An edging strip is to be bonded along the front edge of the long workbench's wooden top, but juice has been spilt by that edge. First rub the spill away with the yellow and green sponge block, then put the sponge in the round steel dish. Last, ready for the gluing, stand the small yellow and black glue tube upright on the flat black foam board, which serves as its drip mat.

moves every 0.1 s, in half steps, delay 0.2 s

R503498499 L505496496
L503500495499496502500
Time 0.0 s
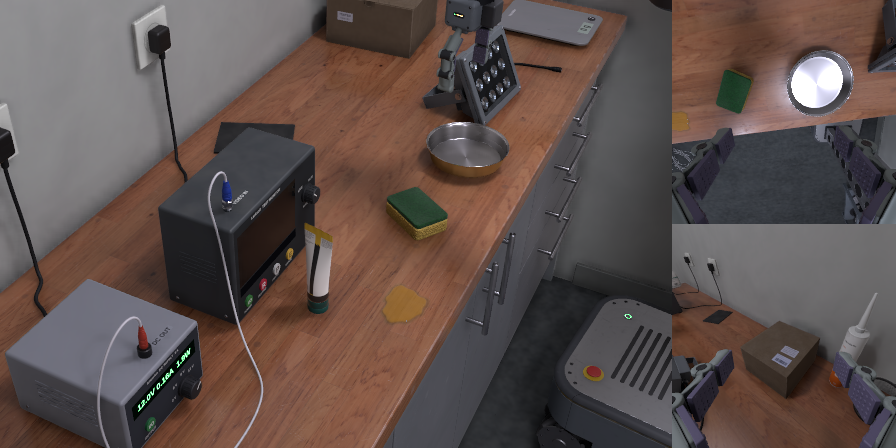C538 R587660739407527477476501597106e703661703 L555679572500600500556500583106e612610514

L500506493498492506500
L494516491498484511500
L487524487496476517500
L482530483494468520500
L481534478493464524500
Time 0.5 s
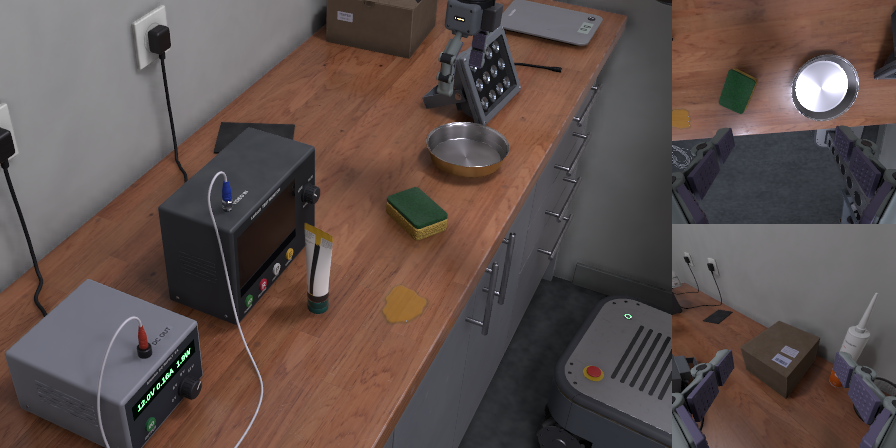C538 R587660739407527477476501597106e703661703 L553682571495600498549504587106e612608514

L483534476495464525500
L483534472495464525500
L485532473497462525500
L486532471497462525500
L487530469499462526500
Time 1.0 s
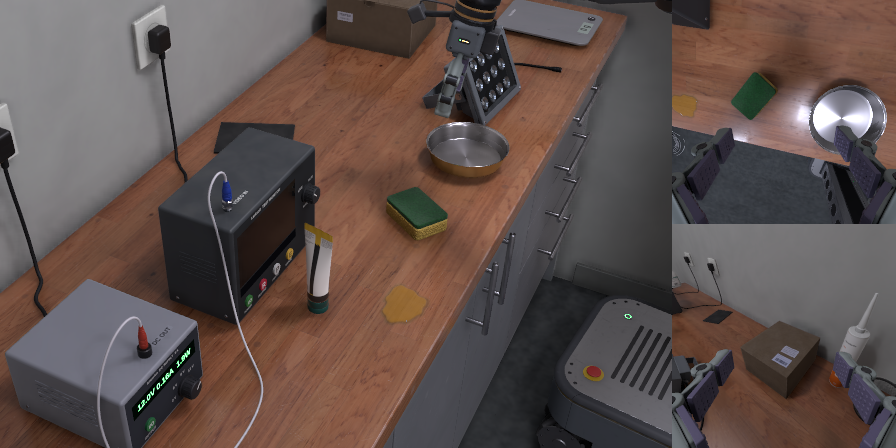C538 R587660739407527477476501597106e703661703 L548690566479597490521514597106e613612513

L488534468500462524500
L488536465503462524500
L489542463506460523500
L492538463507460522500
L493534461505460521500
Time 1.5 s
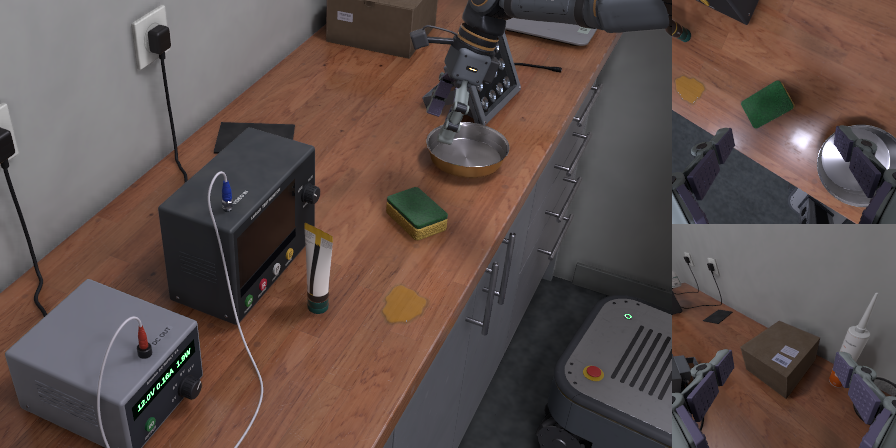C538 R587660739407527477476501597106e703661703 L545699559465592483489514598106e618619512

L495524461506460519500
L495518461508460520500
L494520462509464518500
L494534467507468515500
L499542477505478511500
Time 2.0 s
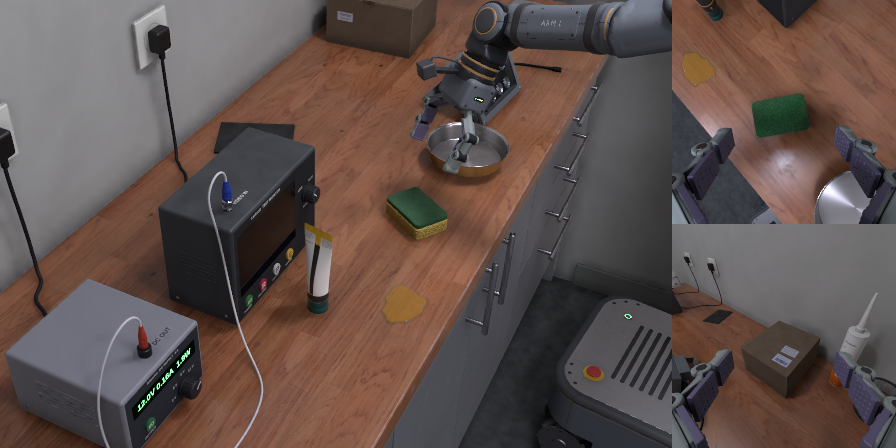C538 R587660739407527477476501597106e703661703 L542705550458588476458504591106e621624512

L504544491
L507532500501496503500
L507516505
hold
hold
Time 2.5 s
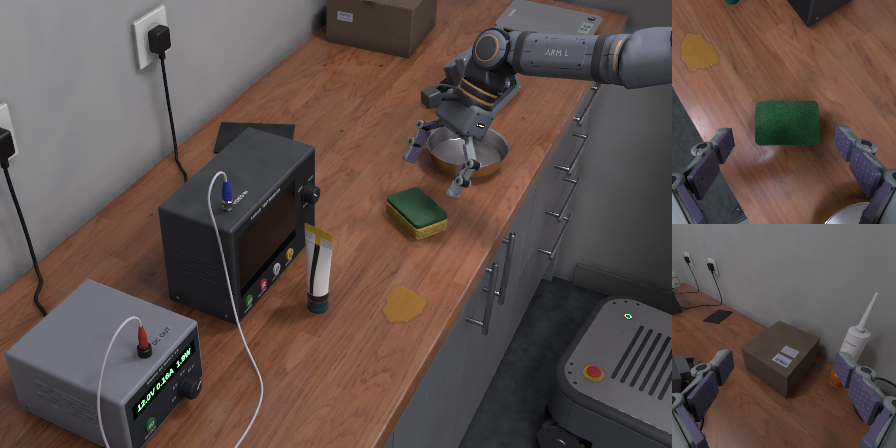C538 R587660739407527477476501597106e703661703 L542714548457586474449500586106e628637515

hold
hold
hold
L503496499
L506494499
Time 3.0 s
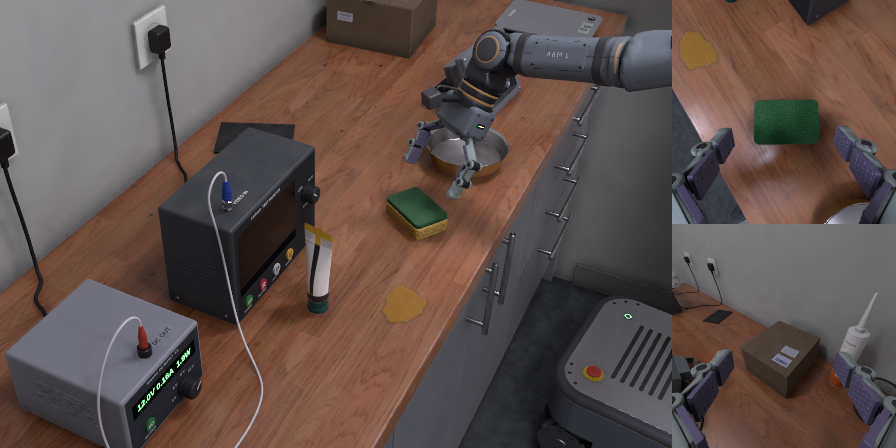C538 R587660739407527477476501597106e703661703 L542714548457586474449500586106e628637515

hold
hold
hold
L496512499
L488532499500502500500
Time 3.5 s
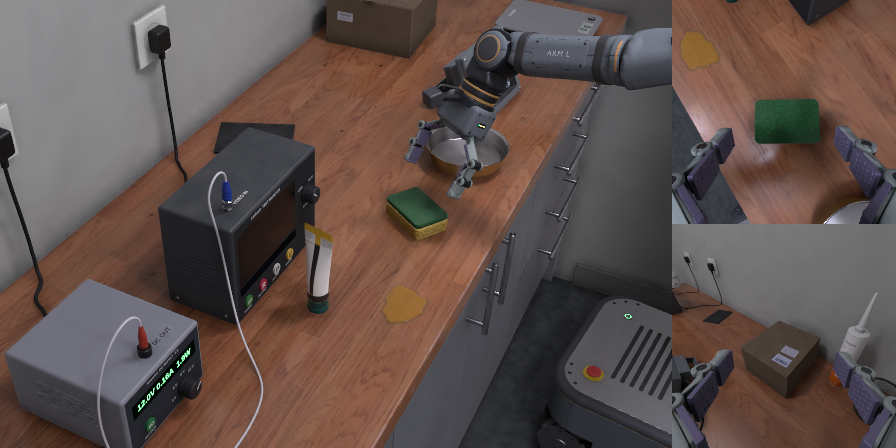C538 R587660739407527477476501597106e703661703 L543713548457586474449500586106e627636515

L482556498
L480568494
L485562494
L489548495
L495526497500502500500
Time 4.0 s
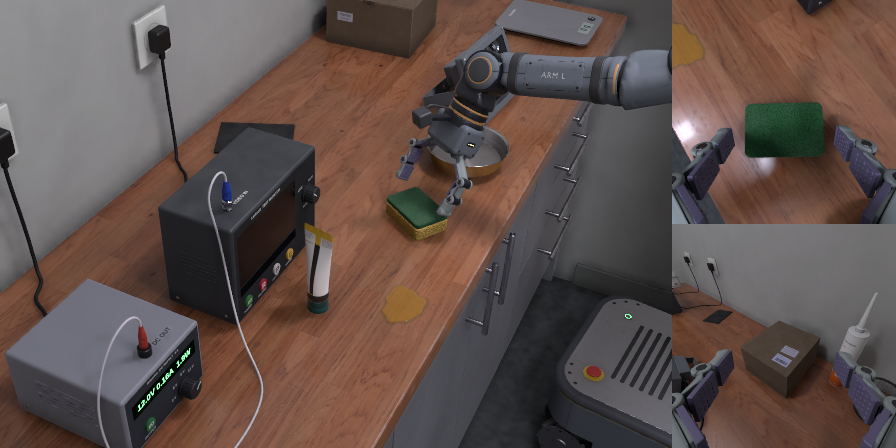C538 R587660739407527477476501597106e703661703 L539725547457587475449500586106e631650524

hold
hold
L504498501502500501470
hold
hold
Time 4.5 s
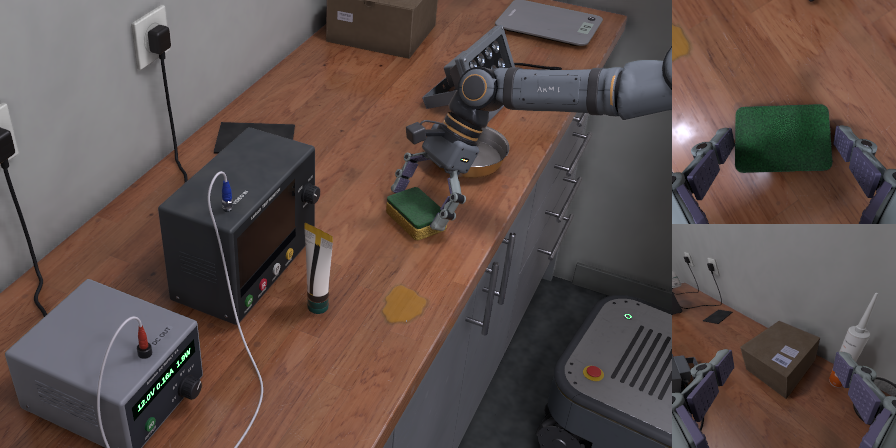C538 R587660739407527477476501597106e703661703 L538728546457587475450500587106e631652526

hold
hold
hold
hold
hold
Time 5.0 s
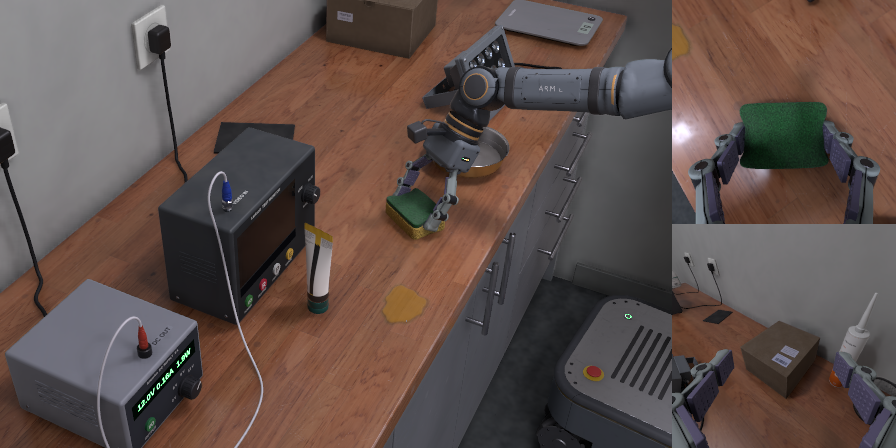C538 R587660739407527477476501597106e703660703 L538728547457587475450500587078e631652526

L499502497
hold
hold
L501486496
L501468491
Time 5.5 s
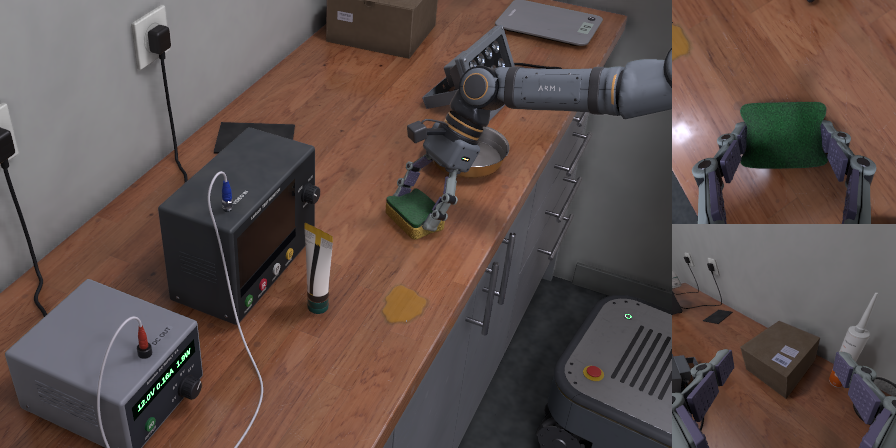C538 R587660739407527477476501597106e703661703 L538728547457587475450500587077e631652526

L499452473
L499446451500498500500
L499456420
L499470395
L498484382500498500500
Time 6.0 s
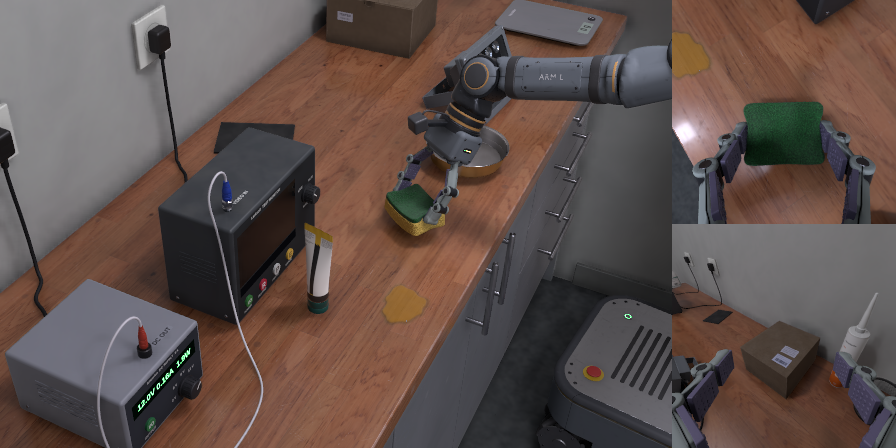C538 R587660739407527477476501597106e703661703 L537720539457587475449500586077e628639516

L497494377
L498504380
L498512382498498499500
L499526402
L500540425
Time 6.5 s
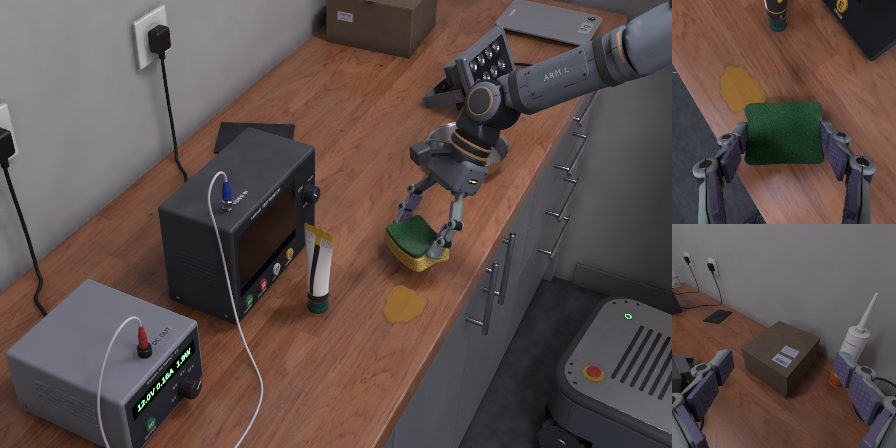C538 R587660739407527477476501597106e703660703 L536720513457587475449500586077e622619510

L504546459499498502500
L504540483
L504524501
hold
hold
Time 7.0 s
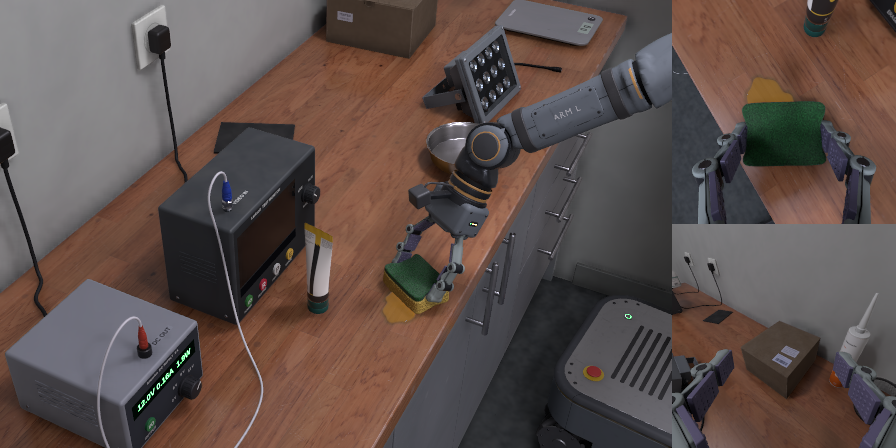C538 R587660739407527477476501597106e703660703 L536728503457587474447500585077e627631512

L503504499
hold
L504502501501500498500
hold
hold
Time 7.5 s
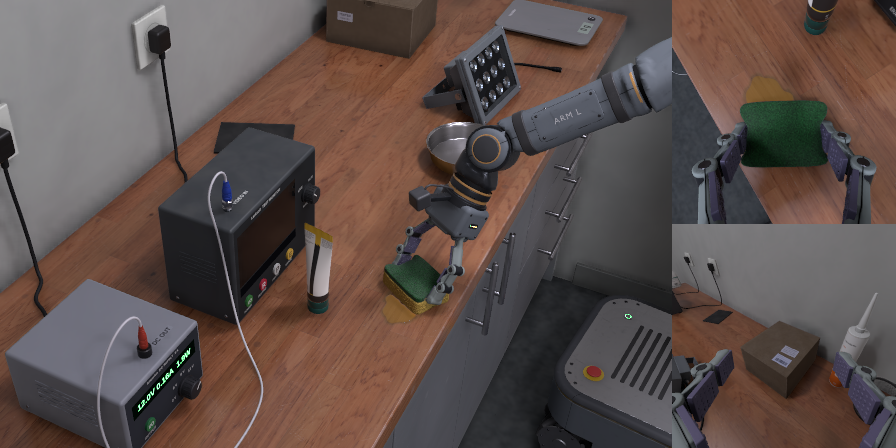C538 R587660739407527477476501597106e703661703 L536728503457587474447500585077e627632513

hold
L495502487
L489502470
L478502451
L471502439
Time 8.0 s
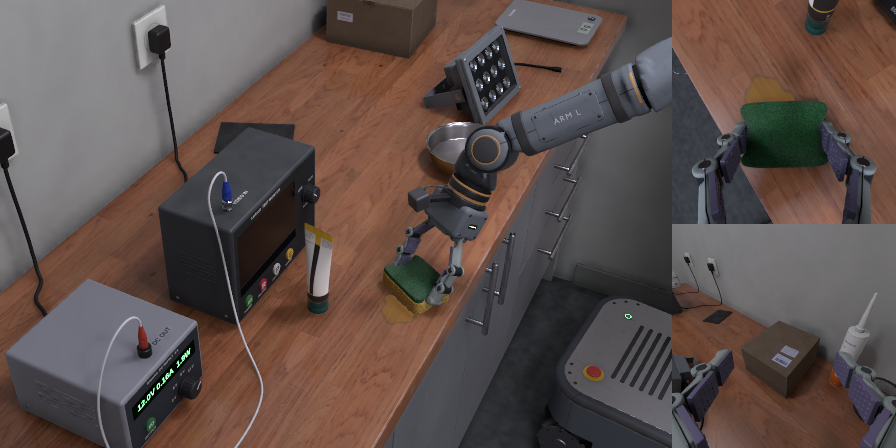C538 R587660739407527477476501597106e703661703 L535728501458587474447500585077e626633513

L466502433
L466502433
L465502442
L467502460
L476502493
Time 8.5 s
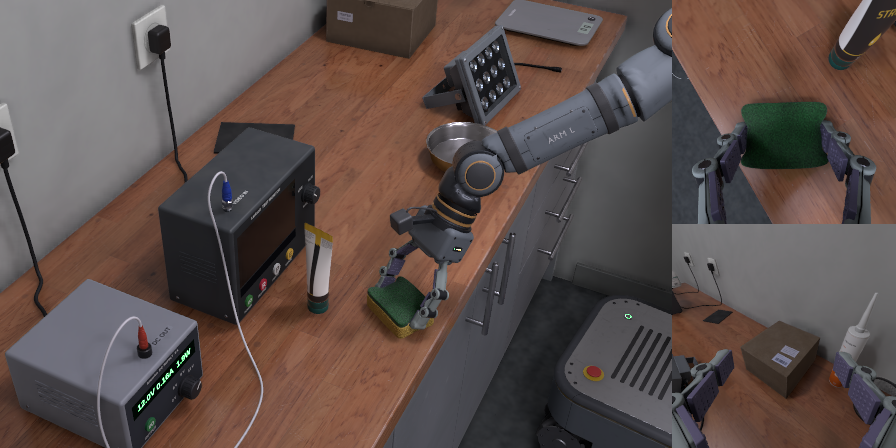C538 R587660739407527477476501597106e703661703 L527728487458587474447500585077e620639522

L489504526
L508502549
L524502565
L535502573
L540500576
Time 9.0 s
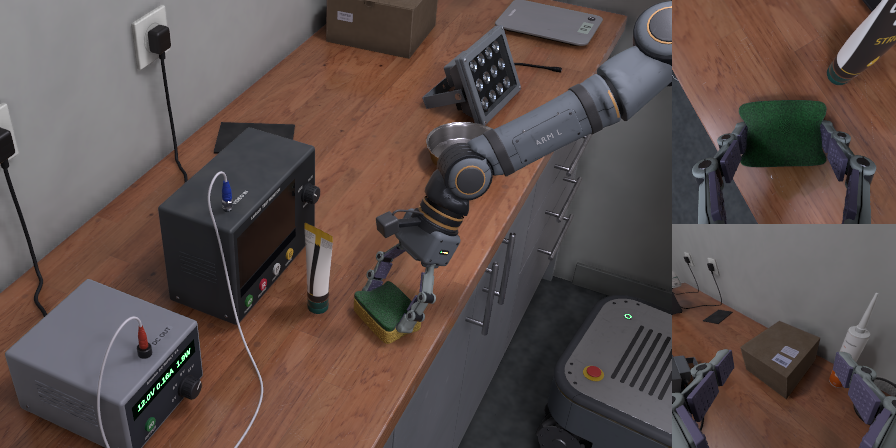C538 R587660739407527477476501597106e703661703 L525728490458587473447501585077e619640523

L542500577
L540494576
L535480570
L529464564
L525450556
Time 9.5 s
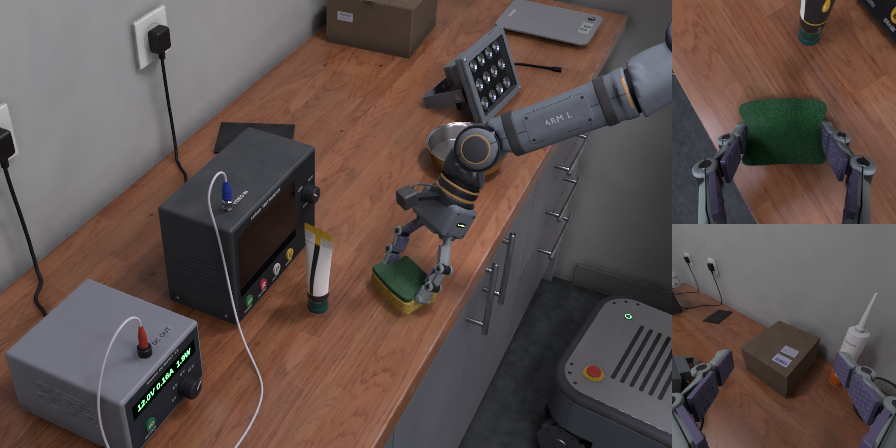C538 R587660739407527477476501597106e703660703 L533727506457586473447500585077e626635515

R504498501 L523444552
L520446545500500500500
L517456538
L514474526
hold
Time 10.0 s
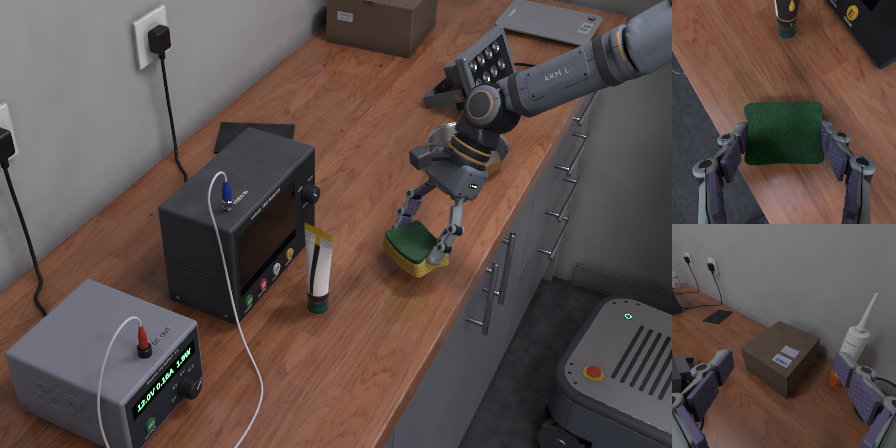C538 R587660739407527477476501597106e703660703 L536717516457586473447500585077e619614510

hold
L504494501501500498500
hold
hold
hold
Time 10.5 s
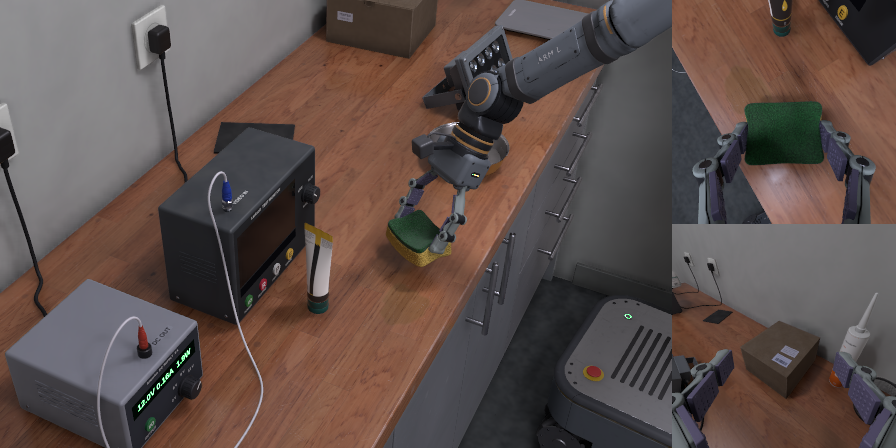C538 R587660739407527477476501597106e703661703 L537716518458587474447500585077e616610511

hold
hold
L508494517500502500500
L513492538500504500500
L522488571500508500500
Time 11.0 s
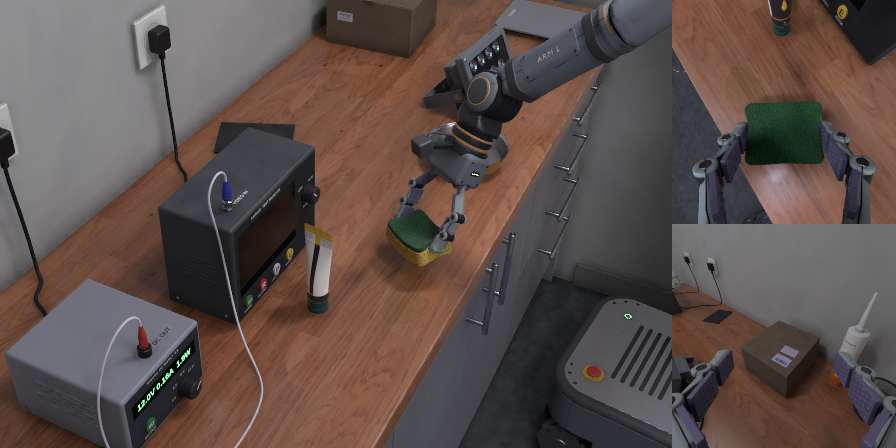C538 R587660739407527477476501597106e703660703 L537716518458587474447500585077e616610511

L529486595498510499500
L533482615497512501500
L537478622499514502500
L541472625499514502500
L543470624500514500500
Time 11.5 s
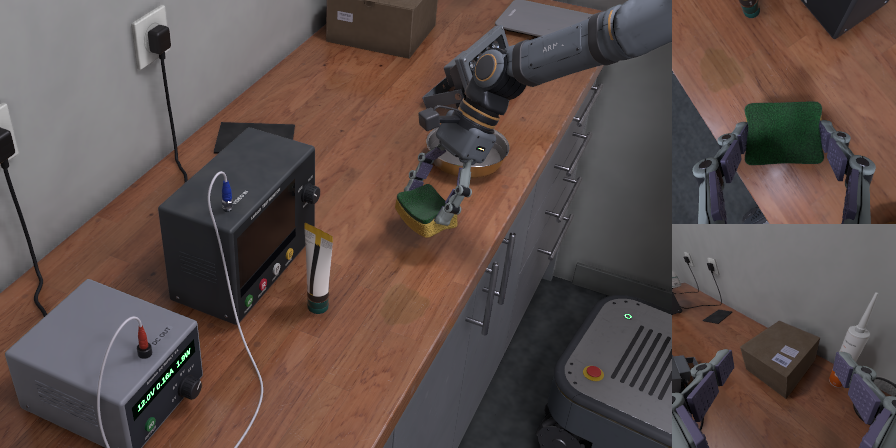C538 R587660739407527477476501597106e703661703 L542713539456587476454502589077e621619510

L543472624500514500500
L543478624502516501500
L548486625503516499500
L551494624503518499500
L552498618503518499500
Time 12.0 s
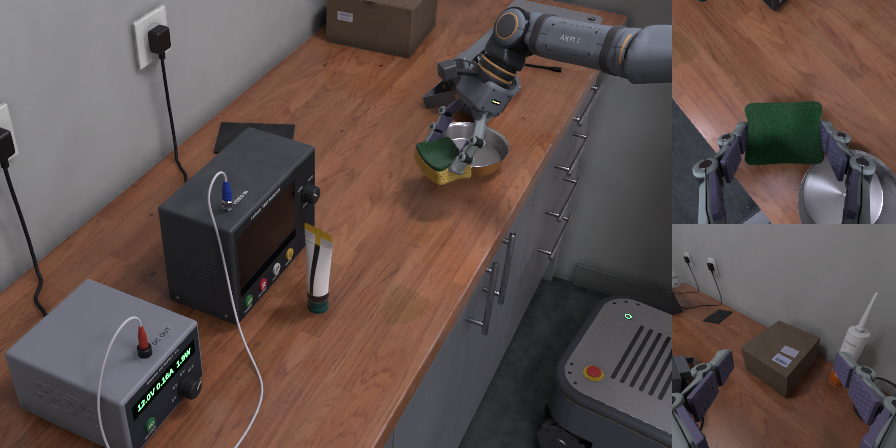C538 R587660739407527477476501597106e703661703 L551708566454587481464501593077e632643518

L550502607502516501500
L543520585502512501500
L534542564502510501500
L525564539
L517572521502504501500
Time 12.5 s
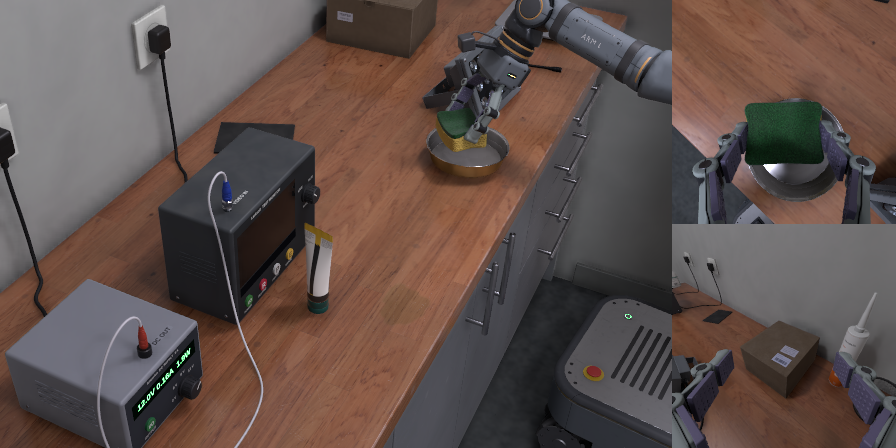C538 R587660739407527477476501597106e703661703 L561711588452587487475501597077e648666540

L512564508
L509548504502502501500
L507526500
L506512499500502500500
hold
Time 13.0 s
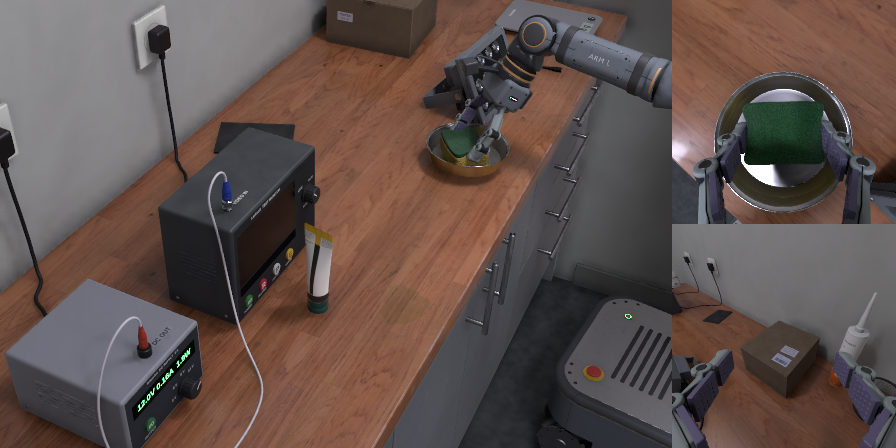C538 R587660739407527477476501597106e703660703 L563724591451587488477500597077e656670548

L501502498
hold
L501500498501500498523
L501498498
hold
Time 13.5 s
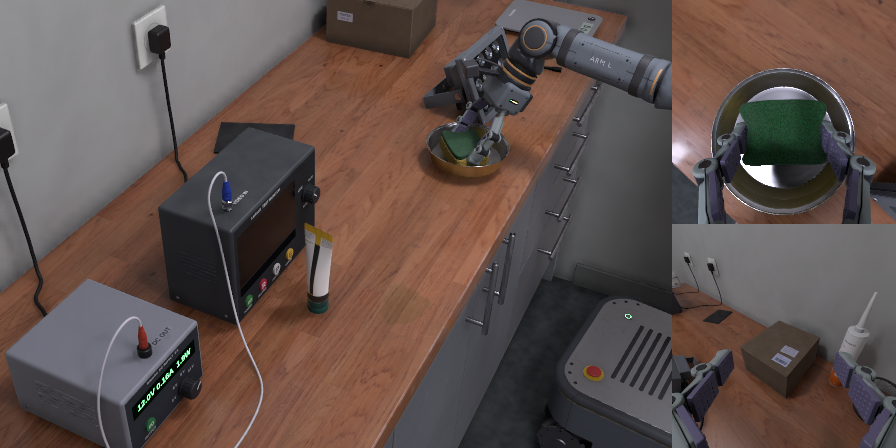C538 R587660739407527477476501597106e703660703 L564724591451587489478500597078e656670548

L501496498
L501494498
hold
hold
hold
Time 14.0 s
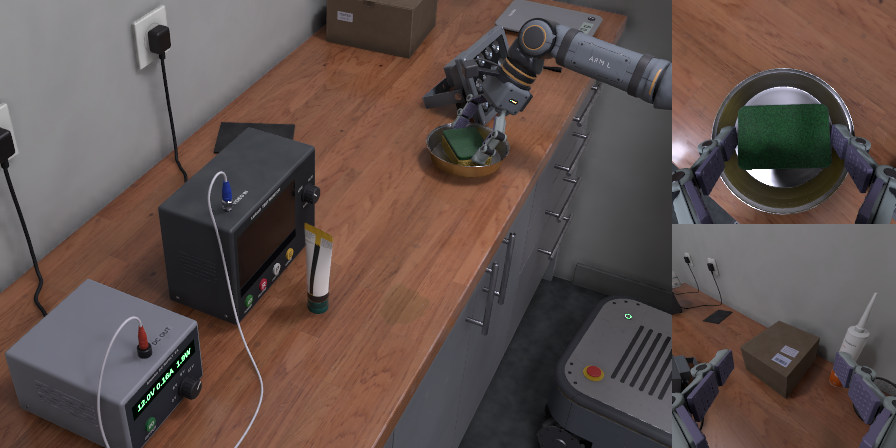C538 R587660739407527477476501597106e703661703 L564724591452587489478500597100e655670547

hold
hold
hold
L501500498
hold
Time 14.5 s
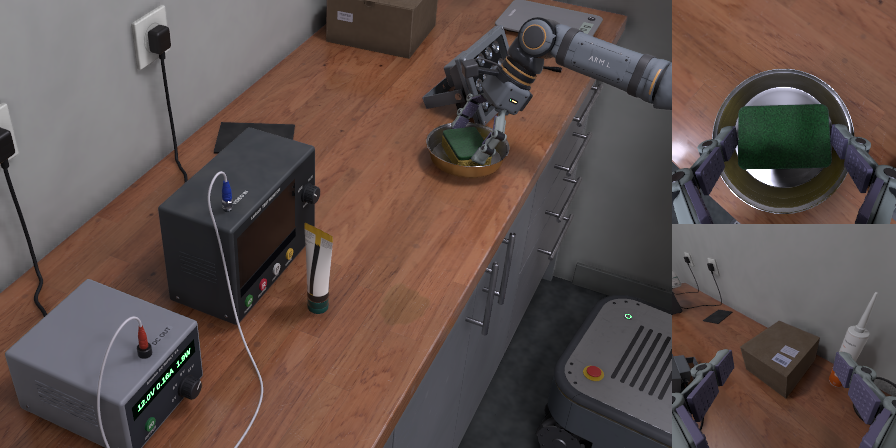C538 R587660739407527477476501597106e703661703 L563724591452587489478500597100e655670547

hold
hold
L501484498
L499468497
L497448493499498502500
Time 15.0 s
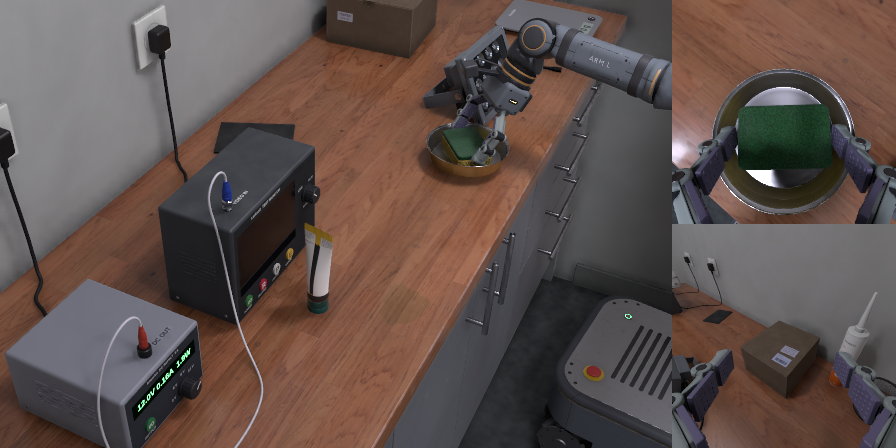C538 R587660739407527477476501597106e703661703 L563723591452587489478500597100e655670547

L493436485499496502500
L485438473499492502500
L477452463499490502500
L475472459499492502500
L479486464499494502500
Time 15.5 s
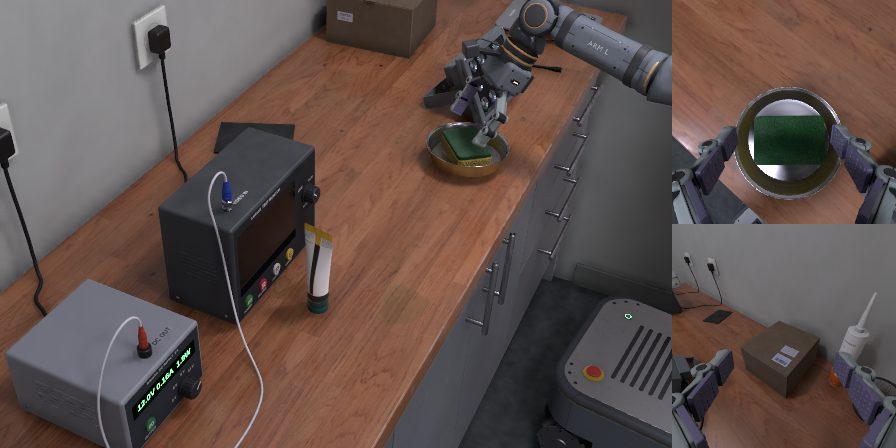C538 R587660739407527477476501597106e703661703 L561712587451586487474500597100e649666540

L487496477
hold
hold
hold
hold
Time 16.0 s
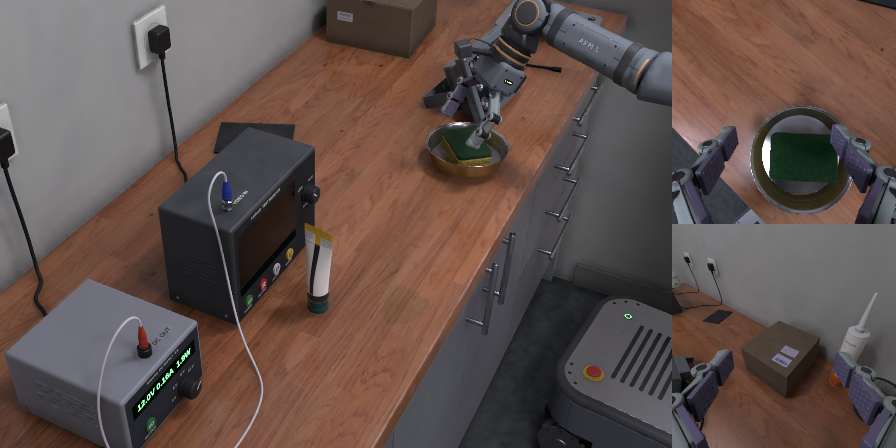C538 R587660739407527477476501597106e703661703 L558710582451586485471500596100e644662534

hold
R501500498
R501504498e497506501 Le496506499
R503510499e497512501 L503496499
R503516499e497518501 Le488512492
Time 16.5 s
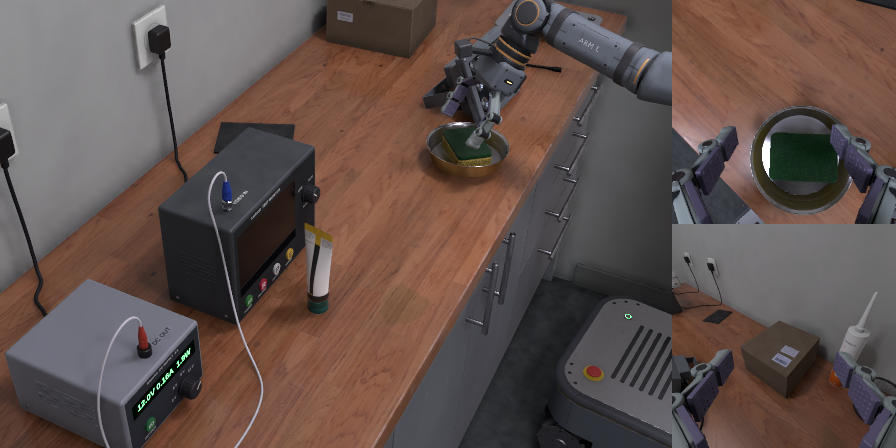C538 R587660739407527477476501597106e703661703 L558710582451586485471500596100e644663534

R503520499e497522501 Le487514491
R503526499e497528501 Le483518489
R503532499e497534501 Le480520486
R503536499e497538501 L501496498e475522483
R503540499e497542501 Le472522481
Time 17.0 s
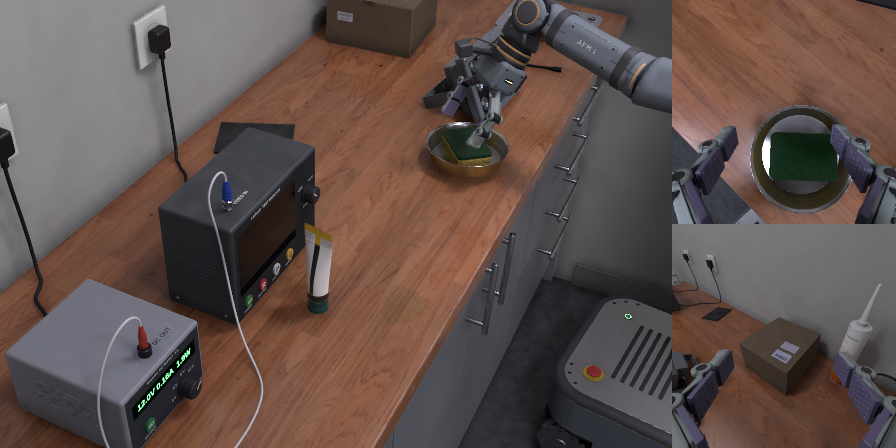C538 R587666739407527477476501597106e703666703 L558710582451586485471500596100e641666532

R501542498e497546501 Le470522480
R501546498e497548501 Le466522479
R501548498e497550501 Le464520478
R503550499e497552501 Le461516478
R503552499e498552499 Le460512477
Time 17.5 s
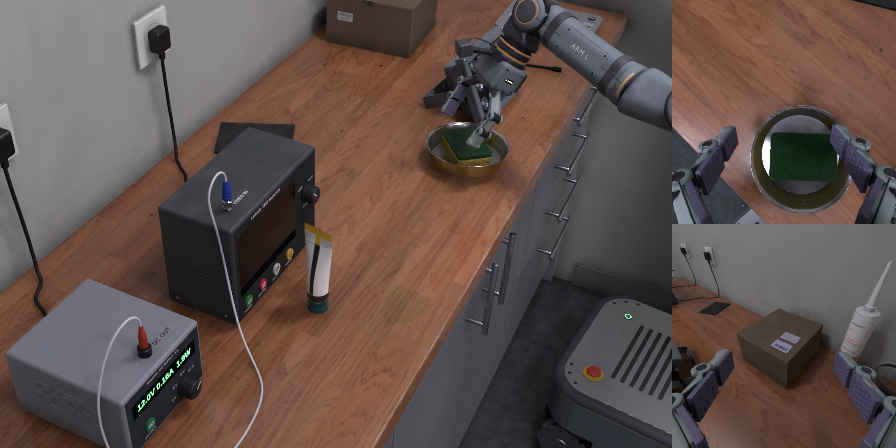C538 R587676739407527477476501597106e703677703 L558710582451586485471500596100e635670526

R503552499e498552499 Le460508477
R503552499e498552499 Le459504479
R503552499e497552501 Le459500479
R503550499e497552501 Le459496479
R503548499e497552501 Le459490479
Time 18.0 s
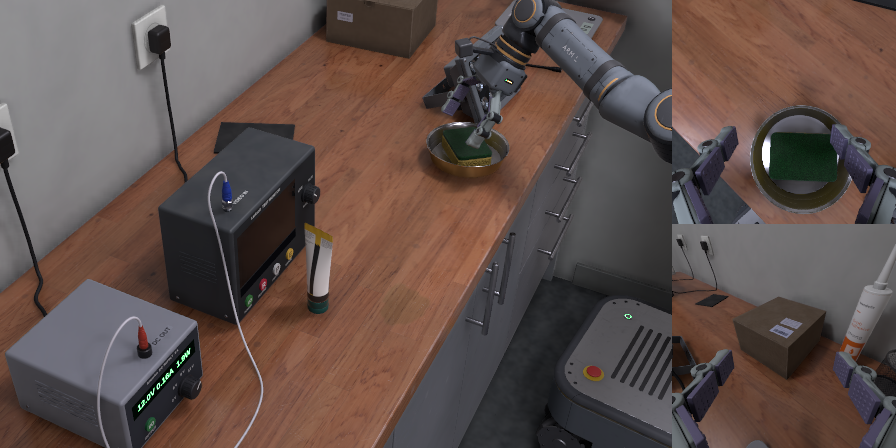C538 R587688739407527477476501597106e703688703 L558710583451586485471500596100e626671521

R503546499e497550501 Le460482480
R503542499e497546501 Le464476482
R503538499e497542501 L502498497e467472485
R503534499e497536501 Le472470488
R503530499e497532501 Le477468491
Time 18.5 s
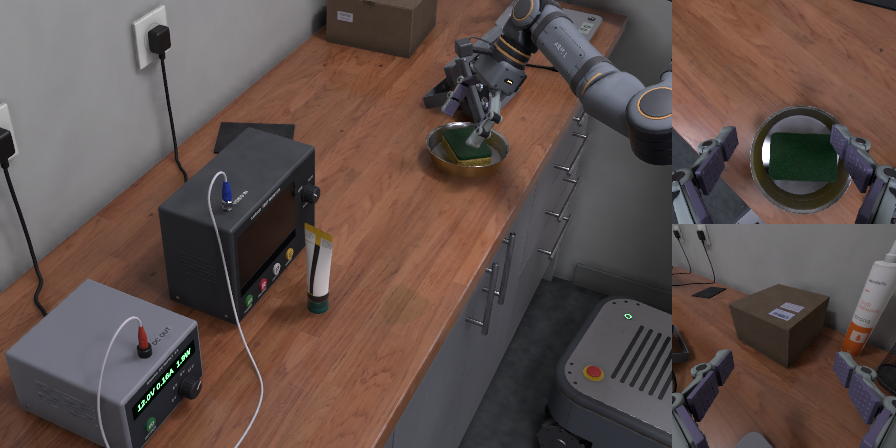C538 R587698739407527477476501597106e703699703 L558710583451586485471500596100e617666516

R503524499e497526501 Le480468494
R503520499e497520501 L502500497e486472495
R503514499e497514501 Le489476498
R503508499e497510501
Le497496501
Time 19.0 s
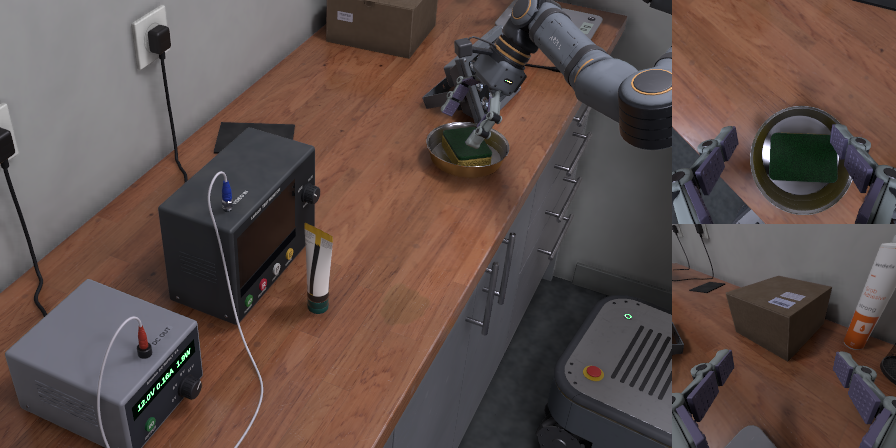C538 R587704739407527477476501597106e703705703 L558710583451586485471500596100e613659514

L504498498
hold
hold
hold
L490500483499494502500e497494498
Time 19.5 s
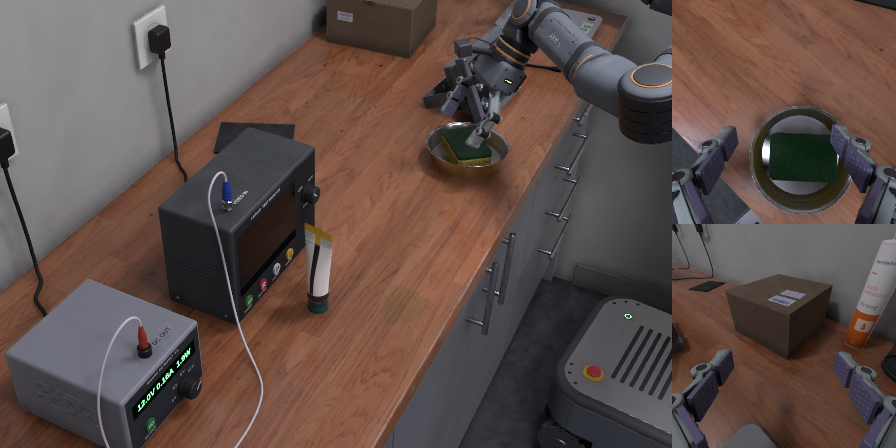C538 R587705739407527477476501597106e703705703 L558710583451586485471500596100e612658514

L475502466496488502500e494484501
L451504440491482503500e494472498
L436506420488476504500e498484499
L423506404488472504500e498484499
L420506394488470504500e503502499
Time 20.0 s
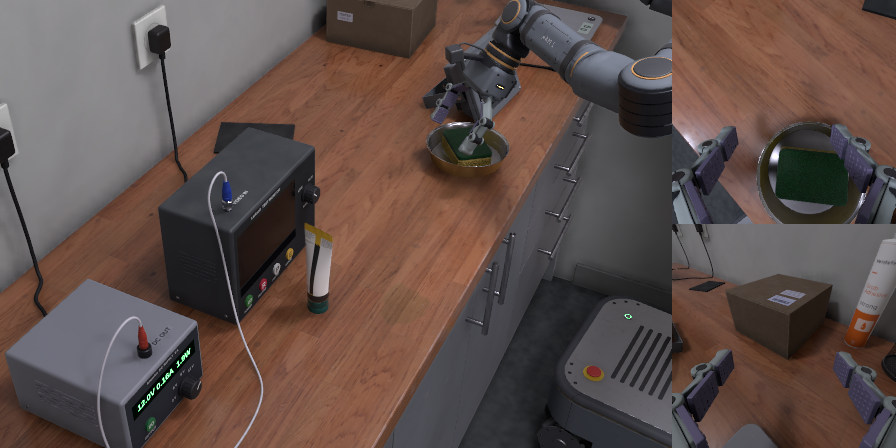C538 R587705739407527477476501597106e703705703 L550711574452584477462504593100e612654514

L421504388488472507500
L424504388490472508470e503506499
L428502385493474507500
L432500383495474507500
L435500378495476507500
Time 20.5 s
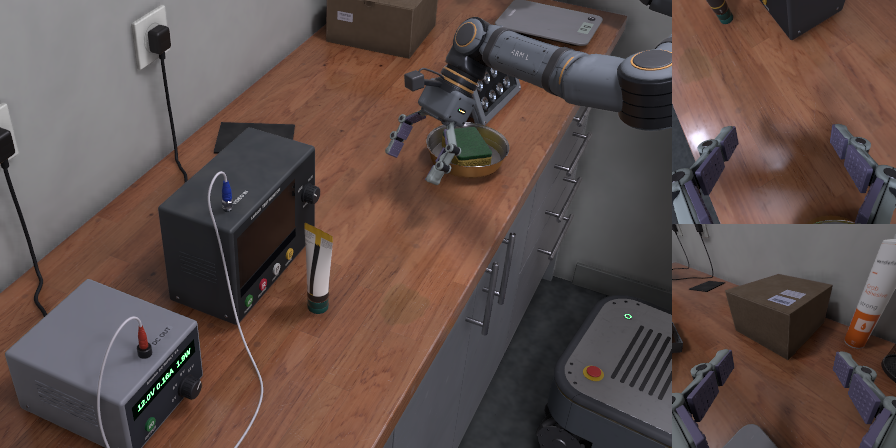C538 R587705739407527477476501597106e703706703 L532713551456581460443509582100e611653514

L438500378497478508500
L444502377499478509500
L448502377499480509500
L450498381500482510500
L454492391502484511500
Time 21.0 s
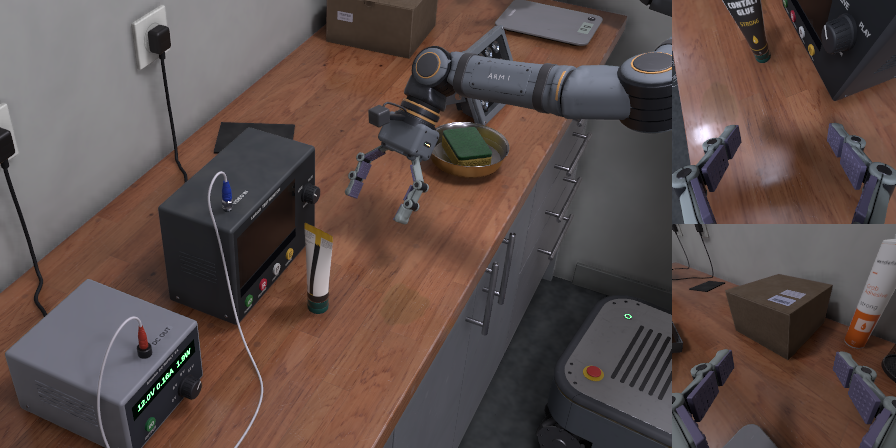C538 R587705739407527477476501597106e703706703 L517714524460578452429507570084e611655514

L461486415504488512500
L472484442505492511500
L484486470502496508500
hold
hold
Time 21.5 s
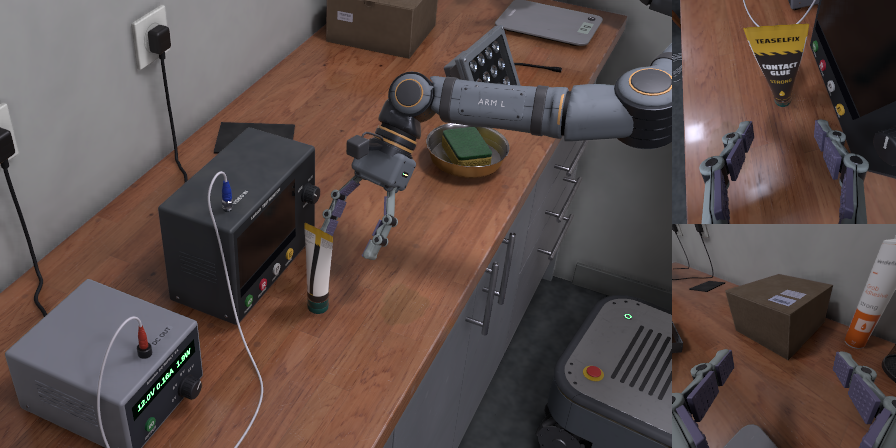C538 R587705739407527477476501597106e703706703 L509712507459577451423500564070e611660516

hold
hold
hold
hold
L509496501
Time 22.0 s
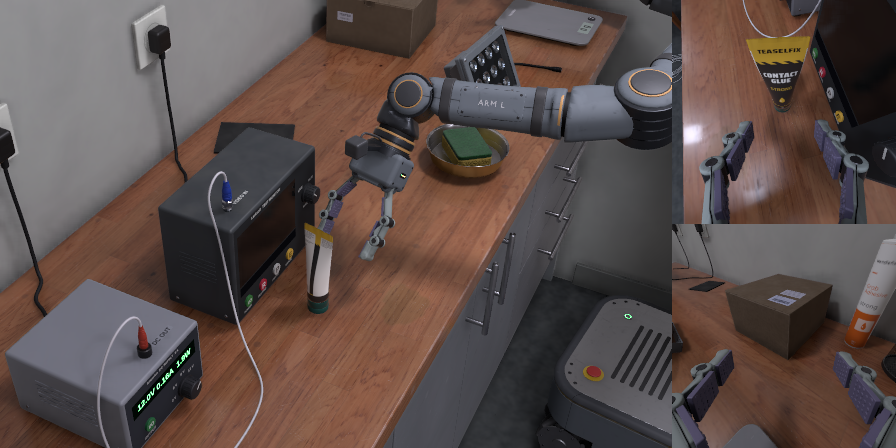C538 R587705739407527477476501597106e703706703 L508712506459576450423500564070e611660516

hold
hold
hold
hold
L497498491
